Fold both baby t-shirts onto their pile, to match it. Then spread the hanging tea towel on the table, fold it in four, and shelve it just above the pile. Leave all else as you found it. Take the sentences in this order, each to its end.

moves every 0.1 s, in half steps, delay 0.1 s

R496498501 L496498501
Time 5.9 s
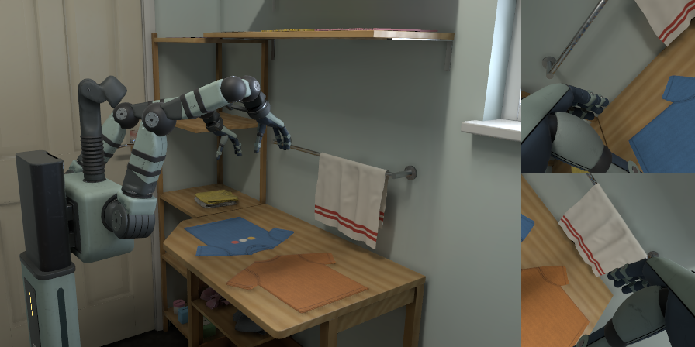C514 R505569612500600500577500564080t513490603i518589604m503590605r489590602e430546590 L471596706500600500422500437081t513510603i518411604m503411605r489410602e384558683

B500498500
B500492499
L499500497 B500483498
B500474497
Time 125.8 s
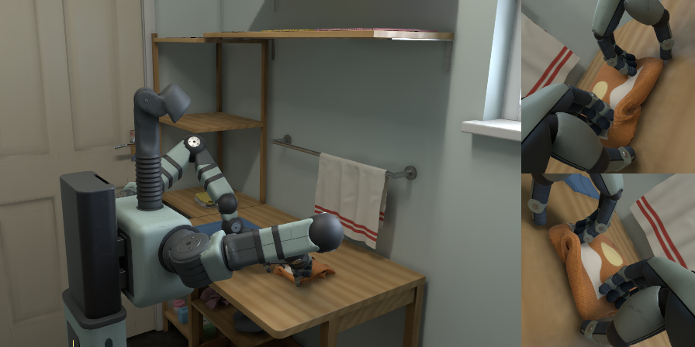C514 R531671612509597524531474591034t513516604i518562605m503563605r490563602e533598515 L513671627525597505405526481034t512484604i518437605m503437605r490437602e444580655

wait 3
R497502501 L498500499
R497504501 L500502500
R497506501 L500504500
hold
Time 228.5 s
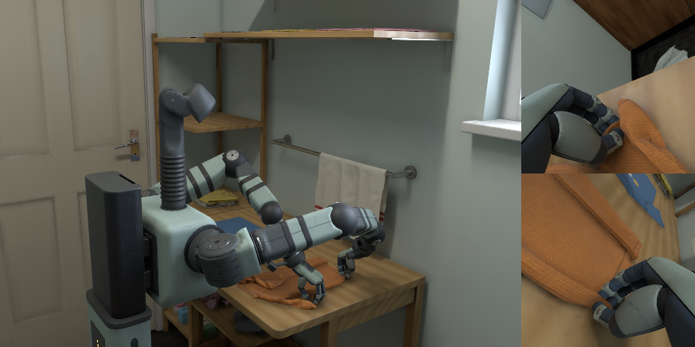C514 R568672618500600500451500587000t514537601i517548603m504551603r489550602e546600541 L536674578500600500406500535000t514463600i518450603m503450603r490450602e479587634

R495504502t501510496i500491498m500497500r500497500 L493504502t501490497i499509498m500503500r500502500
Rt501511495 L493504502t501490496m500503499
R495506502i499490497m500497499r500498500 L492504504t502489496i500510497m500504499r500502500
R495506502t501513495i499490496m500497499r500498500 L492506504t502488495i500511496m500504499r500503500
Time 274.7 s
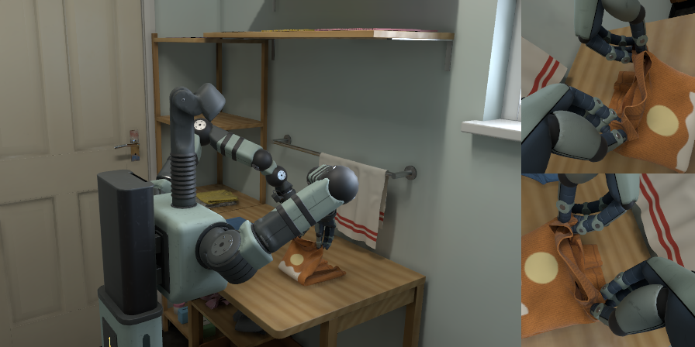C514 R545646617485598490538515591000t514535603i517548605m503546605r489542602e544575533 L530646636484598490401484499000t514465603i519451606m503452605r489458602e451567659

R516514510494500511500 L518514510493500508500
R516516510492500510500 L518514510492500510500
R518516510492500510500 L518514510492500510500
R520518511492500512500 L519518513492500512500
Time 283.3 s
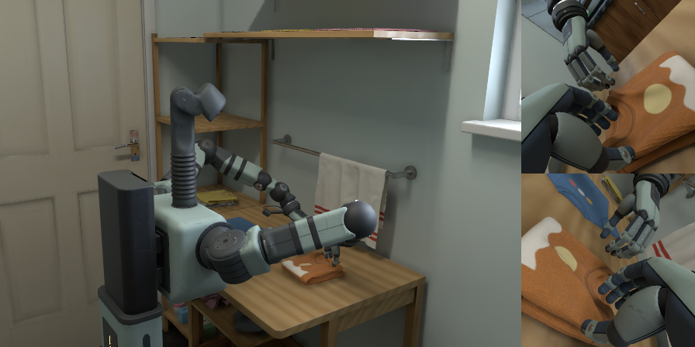C514 R555659620493597521471478593032t512517604i518562605m503562606r489562602e553593522 L539659646517597485430523567033t512483604i518438605m503438605r489438602e451586674

R491514497e504512501 L494516494499506497500
R494504498
hold
hold
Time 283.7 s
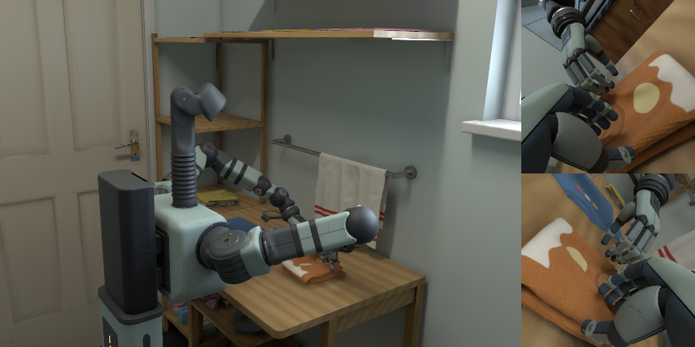C514 R554662620492597523468476592032t512517604i518562605m503562606r489562602e554596522 L538662644517597483432524569033t512483604i518438605m503438605r489438602e451589675

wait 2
L500498500
hold
L500500500
hold
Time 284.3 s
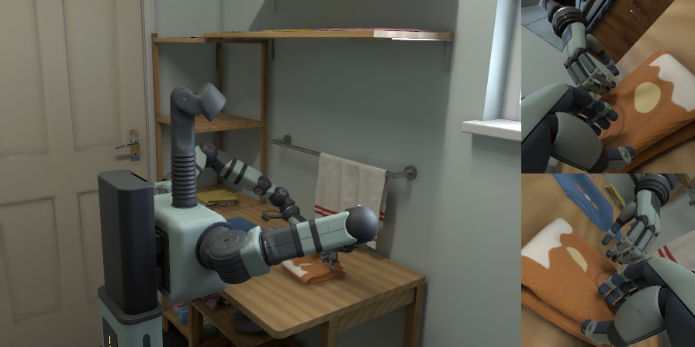C514 R554662620492597523468476592032t512517604i518562605m503562606r489562602e554596522 L539662645517597483432524569033t512483604i518438605m503438605r489438602e451589675

hold
hold
R498502499 L496500499
R498506499 L496506499
R499510497 L498510499
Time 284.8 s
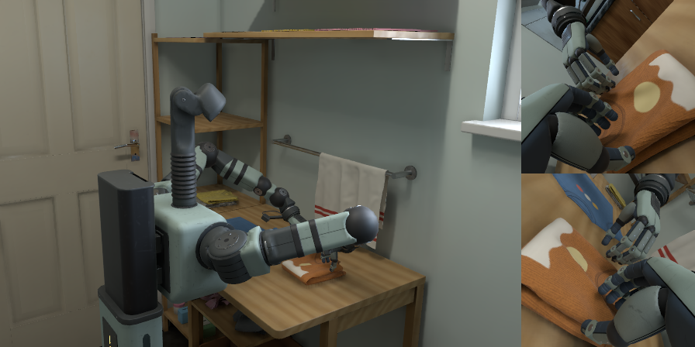C514 R554662620492597523468476592032t512517604i518562605m503562606r489562602e554596522 L539662645517597483432524569033t512483604i518438605m503438605r489438602e452589675

R499510497 L498510499
R498510499 L499510497
R498510499 L499510497
R498510499 L498510499499500502500
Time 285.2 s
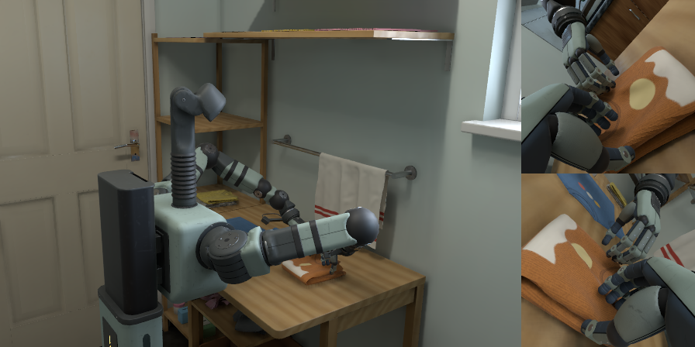C514 R554665620492597523468476592032t512517604i518562605m503562606r489562602e554597523 L539665644517597483432524569033t512483604i518438605m503438605r489438602e452590675

R498510499 L498510499
R498512499 L498510499
R498510499 L498510499
R498510499 L498510499
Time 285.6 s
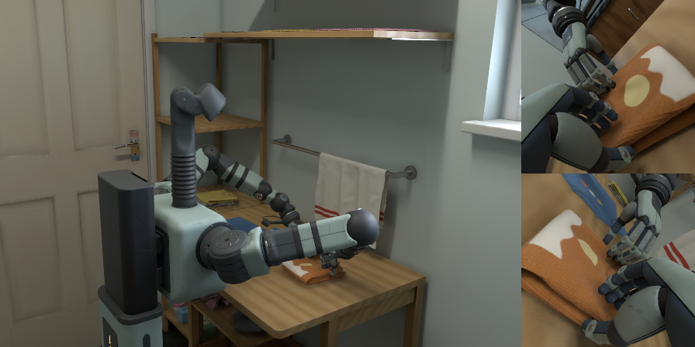C514 R554668620492597523468476592032t512517604i518562605m503562606r489562602e555598523 L539667645517597483432524569033t512483604i518438605m503438605r489438602e453592675

R498510499 L498510499
R499510497 L498510499
R499510497 L498510499
R499512497 L498510499
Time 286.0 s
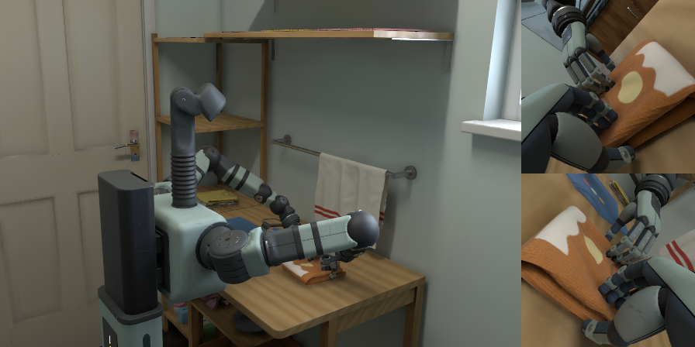C514 R554669620492597523468476592032t512517604i518562605m503562606r489562602e555599524 L539669645516597483432524569033t512483604i518438605m503438605r489438602e454593675

R498512499 L499510497
R498512499m500501500 L499510497
R498498499 L498494499
Rm501501500
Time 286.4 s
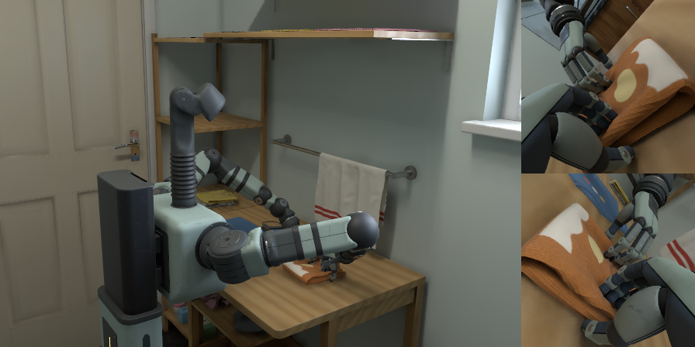C514 R554671620492597523468475592032t512517604i518562605m503562605r489562602e555600524 L539672644517597483432524569033t512483604i518438605m503438605r489438602e455594675

Ri499500500
L498500499
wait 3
R498502499m500500499 L498500499
R498504499 L499502497
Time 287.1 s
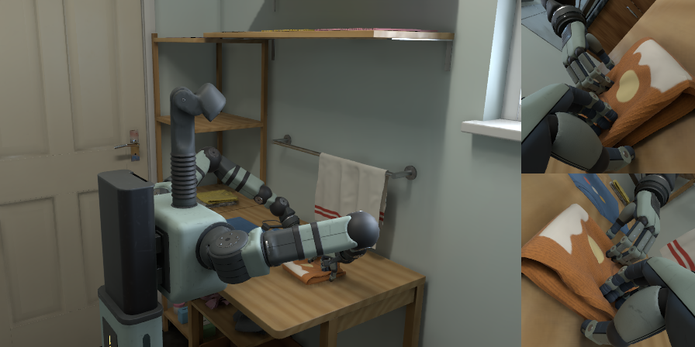C514 R554671620492597523468476592033t512517604i517562605m504562605r489562602e555600524 L539671645517597483432524569033t512483604i518438605m503438605r489438602e454594675

Rm499500500 L499504497
Ri501500500 L501506498
R498504499 L501506498
Rt501499500 L499504497
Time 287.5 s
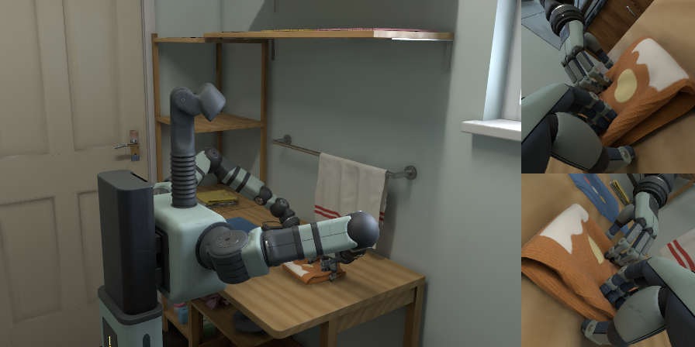C514 R554671620492597523468475592032t512517604i518562605m503562605r489562602e555600524 L539672644517597483432524569033t512483604i518438605m503438605r489438602e455594675

Ri500501500 L498504499
Rt501501500i500499500m500499500r500498500 L498504499t501499500i500502500m500502500r500502500
R497504501t501503500i500498500r500496500 L501504498t501497500m500501500r500505500
Rt501509499i500495499m500498500r500495500 Lt501491499i500505499m500502500r500506500
R497504501t501516496i500491498m500496499r500496500 Lt501484497i500509498m500504499
R499504502t501516496i499491498m500496499r500496500 L499504497t502478493i499513497m500507498r500503500
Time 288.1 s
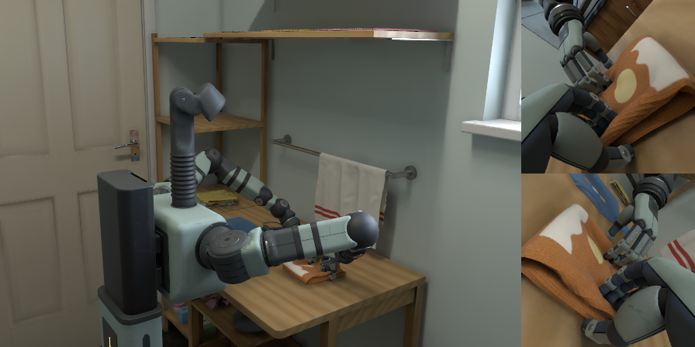C514 R554671620492597523468476592029t513519604i518560605m503561605r489559602e555600524 L539672644517597483432524569028t513480604i518440605m503439605r489441602e455595675

R497502501t502518494i499489497m500494498r500496500 L499502497t502482494i499512497m500507498r500503500
R497502501i499490498m500494499 L499502497i499510498m500506499r500504500
R497502501t501509497r500497500 L501502498t501492497i500509497m500505499r500504500
Rt501507498i500491498m501496500r500496500 L501504498t501492497i500510497r500504500
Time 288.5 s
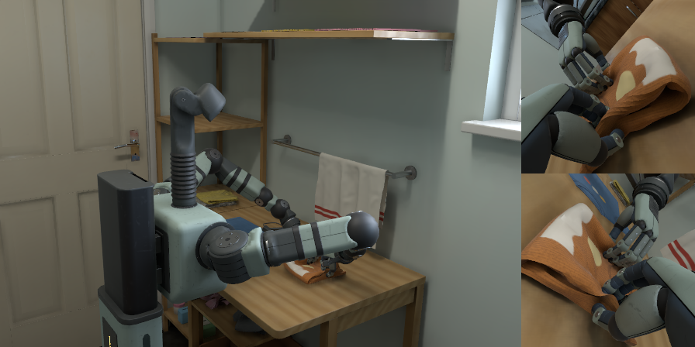C514 R554671621492597523468475592006t514536600i517554604m503555603r489555602e555600525 L539673644517597483432524569006t514464600i517447604m503445604r489445602e456595675

R497504501498500499500t501509497i500490497m501496499r500496500 L499504497t501490496i500510497m501505499r500504500
Ri500490497m500495499r500496500 L499504497i500510497
R497504501t501510496i500489497 L499504497
Rr500497499 L501504498t501489496i500511497m500504499r500503500
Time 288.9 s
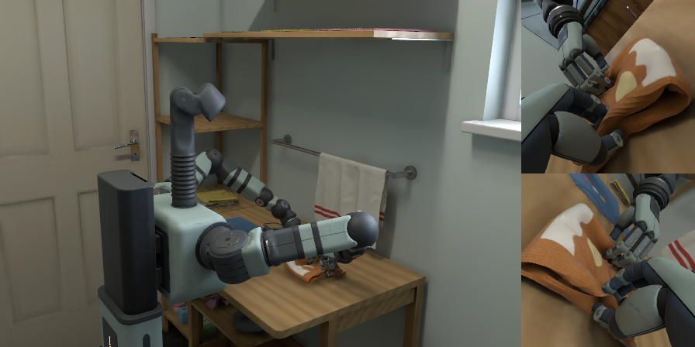C514 R553671622492597523468476592004t513536601i517552604m504552603r489552603e555600526 L540673643517597483432524569004t514465601i517448604m504447604r489448603e456595675

R497506501t502511496m500496500r500497499 Lm500504499
Rt502512495i499489496r500497499 L499504497t501488495m500505499
R498504499m500496499r500497500 L499506496t501487495i499511497r501503499
R498504499t502513495i500488496m500496499r500497500 Li499511496
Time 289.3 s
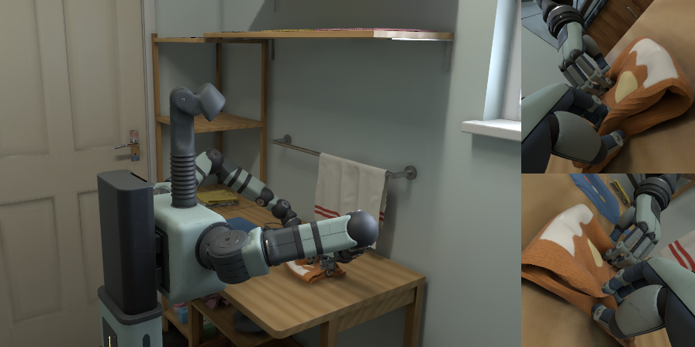C514 R553671622493597523468476592003t513535601i517551605m503551604r489550602e555600526 L540672643517597483432524569004t514465602i518449605m504449604r489450603e457595674

L499504497i499512496m500505498
R498506499 Lt501486494m500505498r500503500
R498506499t502514494m501495498r501497499
Ri499488496 L498506499t501485494
hold
Li499512496
